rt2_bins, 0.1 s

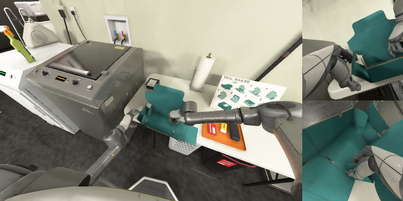R 594 -89 766, 10 -25 -96, 23 95 -22, 0, tips 17 41 134, 23 56 131, 4 52 125, -11 105 133. L 536 202 815, 62 -34 -70, -74 3 -67, 88, tips 10 1 134, 24 -105 135, 6 -102 135, -11 -103 131. Base. Head 11 46. Camera 132 16 1467, 68 13 -72, 19 -98 0

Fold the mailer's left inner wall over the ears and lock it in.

0 128 128 128 128 128 128 255 128 128 128 128 128 128 128 128 128 128 128 128 127 127 128 122 135 138 102 129 118 127 128 134 128 128 131 128 128 129 128 128 128 128 128 128
